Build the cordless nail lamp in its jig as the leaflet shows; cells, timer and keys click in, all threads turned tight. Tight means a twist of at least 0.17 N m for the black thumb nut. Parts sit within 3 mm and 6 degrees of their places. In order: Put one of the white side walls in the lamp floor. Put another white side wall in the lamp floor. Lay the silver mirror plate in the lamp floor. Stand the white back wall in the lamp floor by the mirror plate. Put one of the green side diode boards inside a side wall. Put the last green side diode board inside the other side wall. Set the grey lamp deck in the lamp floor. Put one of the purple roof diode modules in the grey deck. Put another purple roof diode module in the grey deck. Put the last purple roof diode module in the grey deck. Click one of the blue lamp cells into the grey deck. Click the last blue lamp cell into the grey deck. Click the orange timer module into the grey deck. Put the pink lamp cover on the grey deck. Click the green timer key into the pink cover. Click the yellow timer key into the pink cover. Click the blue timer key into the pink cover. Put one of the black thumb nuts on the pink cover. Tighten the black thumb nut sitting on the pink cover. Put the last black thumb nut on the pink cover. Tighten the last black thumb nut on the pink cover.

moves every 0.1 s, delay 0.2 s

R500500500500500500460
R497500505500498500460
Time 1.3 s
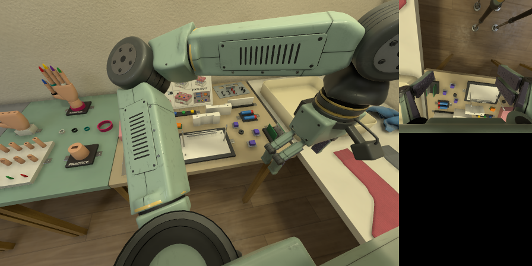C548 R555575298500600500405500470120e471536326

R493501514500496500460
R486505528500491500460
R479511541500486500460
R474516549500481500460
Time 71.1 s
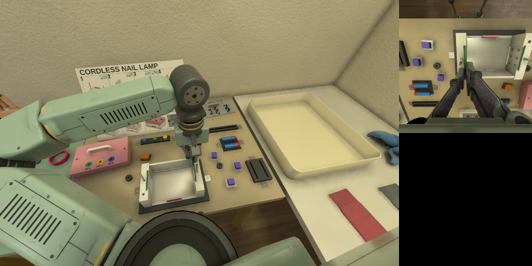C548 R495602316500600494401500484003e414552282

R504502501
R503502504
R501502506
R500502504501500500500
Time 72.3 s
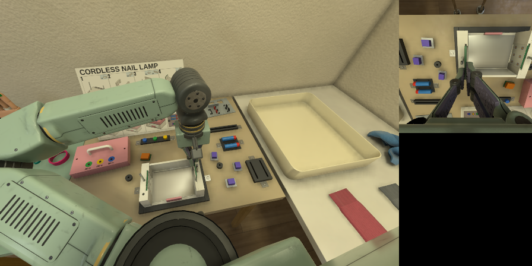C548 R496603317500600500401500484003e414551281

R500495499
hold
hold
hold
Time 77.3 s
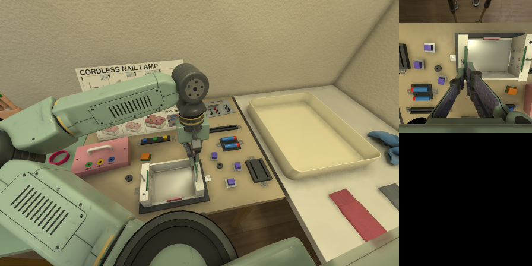C548 R496603318502599487401500485003e415553285

hold
hold
R500507501
R500513501499500500500
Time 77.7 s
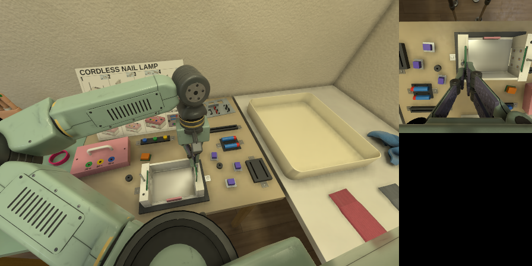C548 R496604317501599489401499485003e415552285

R500518501
R500518501499500499500
R500516501
R500512501
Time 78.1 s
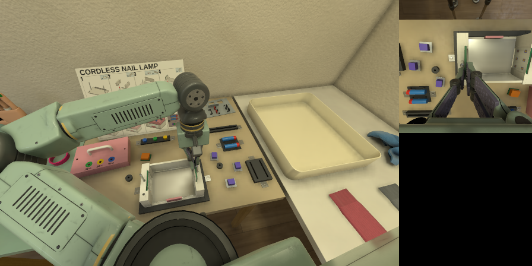C548 R496610317501599487401499485003e414556286

hold
R500502500
hold
hold
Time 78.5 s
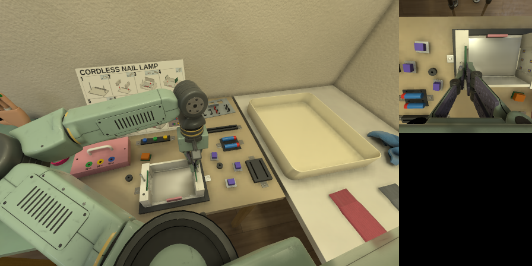C548 R496613317502599487401500485003e414558286

R500500501500500500510
R500500501500500500507
hold
hold
hold
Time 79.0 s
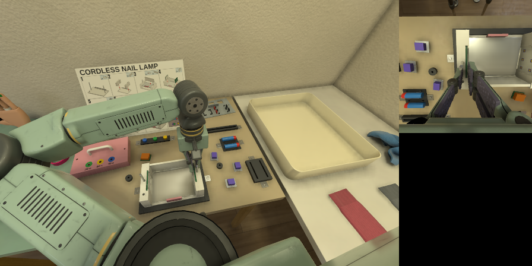C548 R496613318502599487401500485013e414558286

hold
R500494500
R501488502500499500503
R503489513500495500500
R506495526500491500500
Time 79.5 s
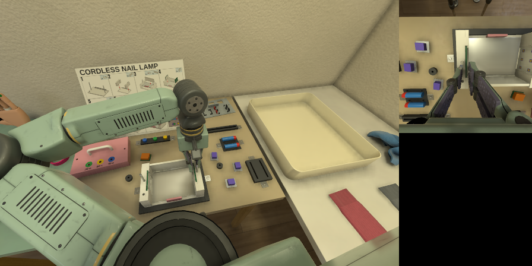C548 R496611318502599487401500484014e414557286

R510500541501485500500
R513502552502480501500
R514504559502474501500
R515505561502471501500
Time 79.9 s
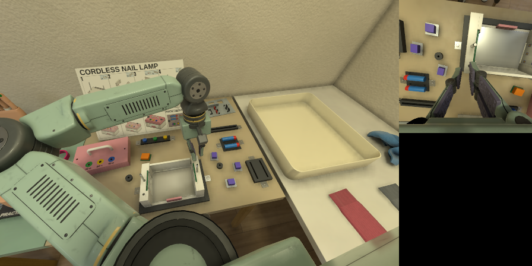C548 R500610333504599489406499465016e420554295

R514506562503468501500
R515506561503467502500
R514506563503466502500
R515506563503465502500
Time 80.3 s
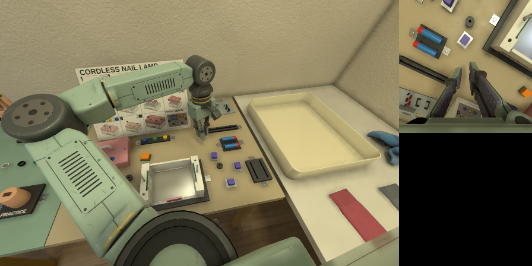C548 R506612358506600493429499429016e431552308

R514507563503465503500
R515506563503465503500
R515506563502466503500
R515506563502468503500
